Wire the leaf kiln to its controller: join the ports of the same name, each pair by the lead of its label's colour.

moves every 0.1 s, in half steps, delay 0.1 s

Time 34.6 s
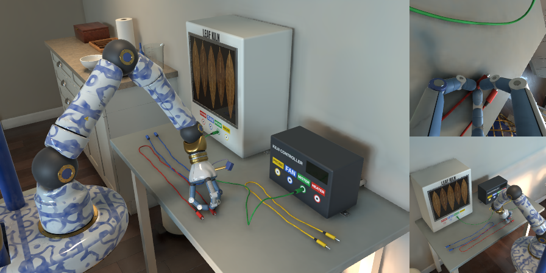C528 R495689492522582448436472428008t500489633i511506633m489506633e437573508

Rt500502497i495497497m505497496
hold
R500494500i497499499m504497497
R500482502i499500501
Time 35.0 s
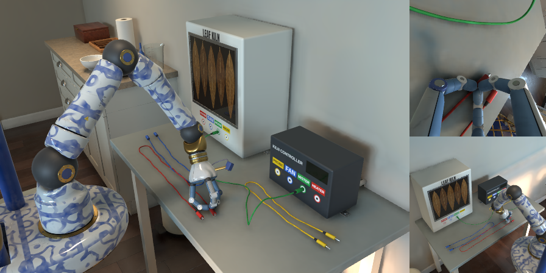C528 R495689492522582447436472429005t500489632i508505630m490506633e437573508

R498470504m505496496
R497464508t500504498i498499500m506495496
R495466511t500505497i495497497m506496495
R495474513i494497496m507495495
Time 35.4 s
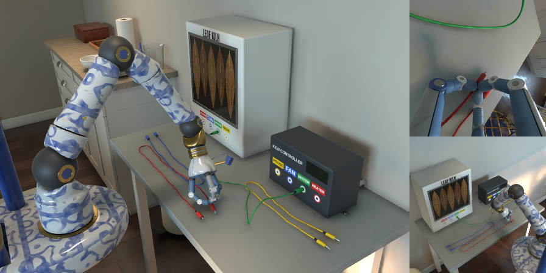C528 R495684493522582447436472428004t500489632i508505631m491506632e435570506

R497484508t500506496i495497496m508495494
R498494504i495497497m508494494
Rt500507496m509494493
Ri494496496m510493492
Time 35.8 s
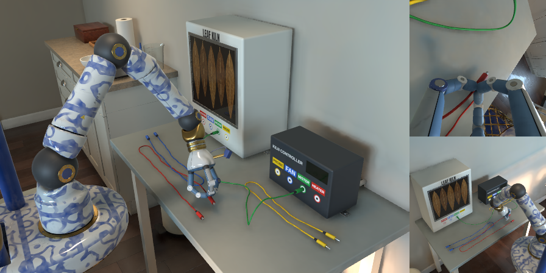C528 R494680495522582447436472429002t500490632i505503629m492506632e433568504

Rt500508495i493496495
R500496500500498500500
R501478506500492500500
R505458511500486500500i494496496m510493492
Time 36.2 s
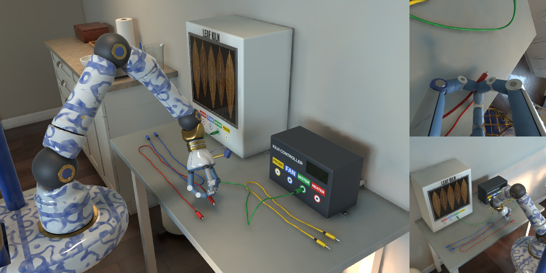C528 R494680495523582448437472428001t500490632i505503630m492506633e433568504

R530452501498470498500t500507495
R561460485498454498500i494497496
R573478472496448498500
R576494463498444496500t500508495i493496496
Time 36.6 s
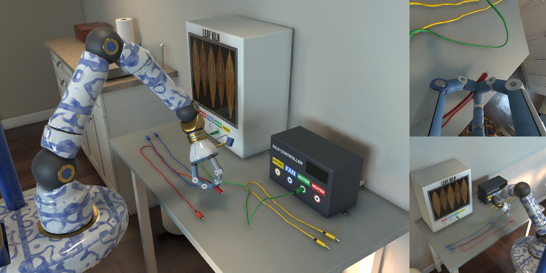C528 R501671495535581453454471416001t500490632i505503630m492506633e430562498

R574500464498442496500t500509494i492495494m512492490e506494481
R571500464498442496500t500510493i491495493m513491489
R567500467499442494500
R565502469501444494500
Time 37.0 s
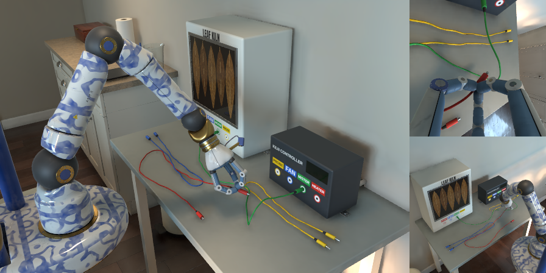C528 R518670488553579469492469405001t500491633i505503630m492506633e432561494

R550504474500456498500e499536568
R536500480500466498500e491554602
R531490489500470498500e499550579
R539488486499470494500t500507495i495497496m509493492e520536534
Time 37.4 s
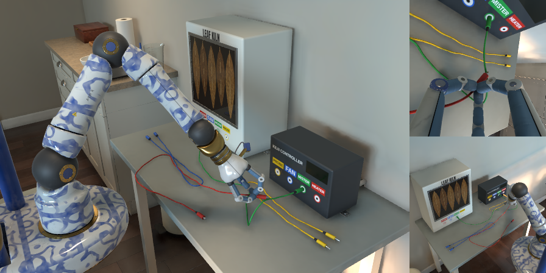C528 R529671483562578490524469408001t500491633i505503630m492506633e433568504

R550498474500462496500
R567502470502450496500
R580510473502446496500t500508494i493496495m511493491
R585518485504448496500t500509493i492495494m512492490
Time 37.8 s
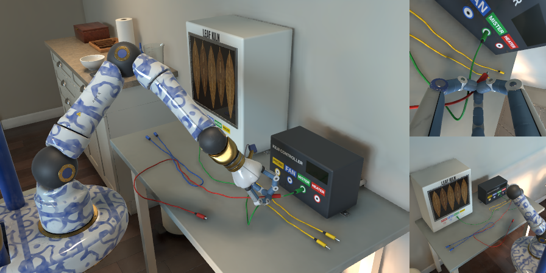C528 R541670479565576509549468419001t500491633i505503630m492506633e443576506

R578522499504460496500t500510493i491495493m513491489
R566524513502474498500e557554472
R548520519502486498500e537544488
R534516516
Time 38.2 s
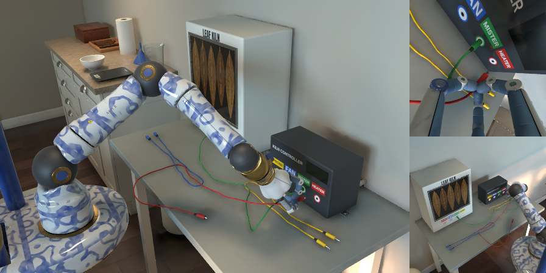C528 R558673479561574528570467437001t500491633i505503630m492506633e459587498

R517510508t500509494i492495494m512492490
R506504503500500500500t500507495i494497496m510493492
hold
hold
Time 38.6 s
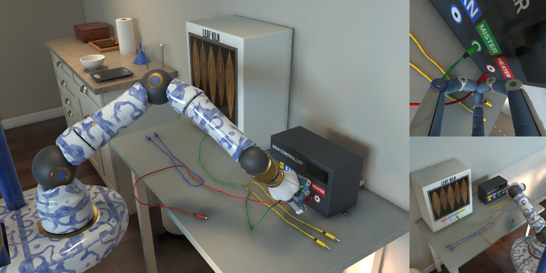C528 R562675481561574530571467438001t500491633i505503630m492506633e462592497

R506502501504496496500
R514506502505494493500
R514506502504496496500
R510506501
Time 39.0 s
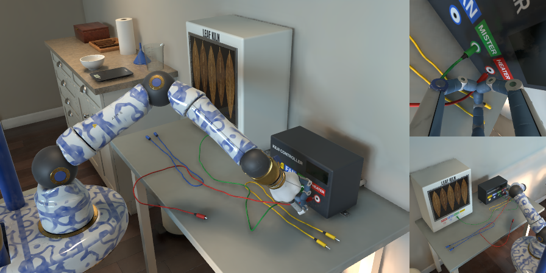C528 R564676482562572533572466439001t500491633i505503630m492506633e464593496

R508506501
R510506501
R510504501
R508500503
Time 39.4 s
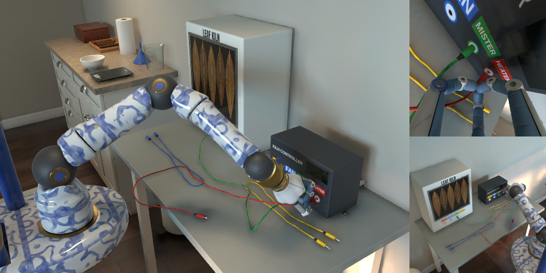C528 R566678482562571533572466440001t500491633i505503630m492506633e465595495

R507498505t500508495i494496496
Rt500509494i493495495m512492491
Ri492495494m513491490
Rt500510493i491495493m513491489
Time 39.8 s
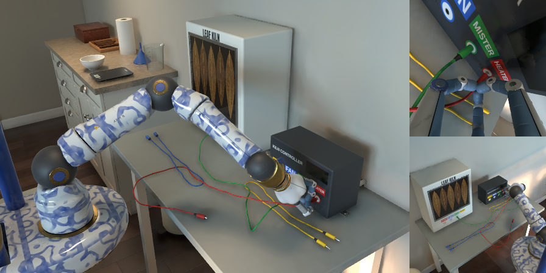C528 R567677482562571533572466440001t500490633i505503630m492506633e465595495

hold
R504500504t500512492i489494492m515490487
R509500507t500512491i489493491m516490486
R513498509
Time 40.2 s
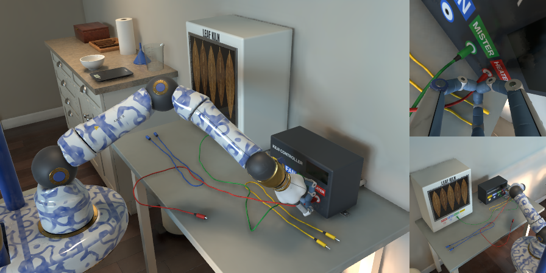C528 R567677482562571533572466440001t500490633i505503630m492506633e466595495

R517498512
R520500514
R520502514
R517500512
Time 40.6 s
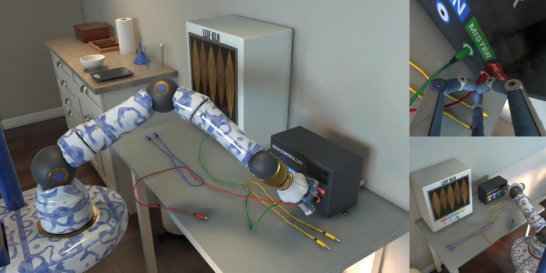C528 R569677483562571533572466440001t500490633i504502629m491505633e466596494

hold
R511500511
R505500508
R500500504
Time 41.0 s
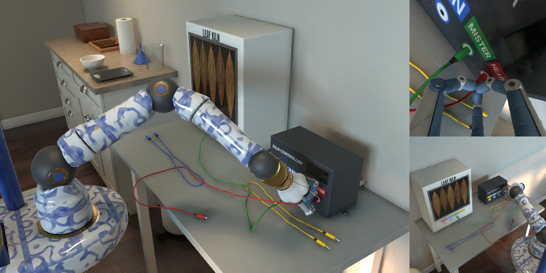C528 R569677483562571533572466440001t500489633i504502629m491505633e466596494

R496500500
R494500499
Rt500511492i491495493m514491488
Rt500510493i492495494m513492489
